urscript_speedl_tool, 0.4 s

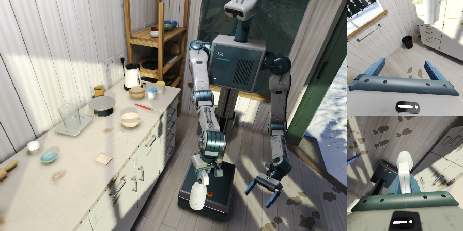R 152 676 560, -5 99 12, -94 0 -34, 23. L 436 851 573, -66 46 -59, -43 41 81, 110. Camera 919, 3 57 82, 100 -5 0

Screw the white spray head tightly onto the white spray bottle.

speedl(in_tool([0.000, 0.000, 0.000, 0.00, 0.00, 0.00]), a=5) # right
rq_move(255) # right
speedl(in_tool([0.176, 0.092, 0.161, -0.31, 0.41, -0.40]), a=5) # left
rq_move(0) # left
